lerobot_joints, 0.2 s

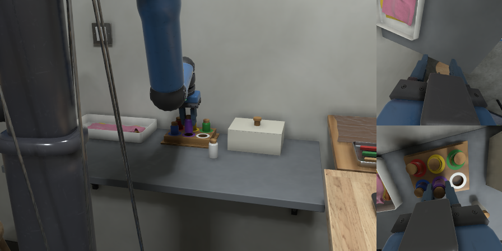R joints 1 11 88 -2 -84 9, 561 -232 887, 26 -4 -97, -18 -98 -1, 31. L joints 11 -2 116 4 -103 -100, 451 272 953, 20 -3 -98, -98 -1 -20, 56. Torso joints 775. Base. Camera -855 -387 1360, 94 11 -33, 11 -99 -1
{"right_j1.pos": 0.9, "right_j2.pos": 10.9, "right_j3.pos": 88.0, "right_j4.pos": -2.1, "right_j5.pos": -84.0, "right_j6.pos": 9.5, "right_grip.pos": 33, "left_j1.pos": 11.1, "left_j2.pos": -1.6, "left_j3.pos": 115.6, "left_j4.pos": 4.3, "left_j5.pos": -102.8, "left_j6.pos": -99.6, "left_grip.pos": 60, "t1.pos": 775.5, "forward.pos": 0.0, "left.pos": 0.0, "turn_left.pos": 0.0}

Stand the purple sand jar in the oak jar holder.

{"right_j1.pos": 0.7, "right_j2.pos": 10.7, "right_j3.pos": 87.6, "right_j4.pos": -2.5, "right_j5.pos": -83.5, "right_j6.pos": 9.1, "right_grip.pos": 22, "left_j1.pos": 11.1, "left_j2.pos": -1.6, "left_j3.pos": 115.6, "left_j4.pos": 4.3, "left_j5.pos": -102.8, "left_j6.pos": -99.6, "left_grip.pos": 60, "t1.pos": 775.5, "forward.pos": 0.1, "left.pos": 0.1, "turn_left.pos": 0.0}
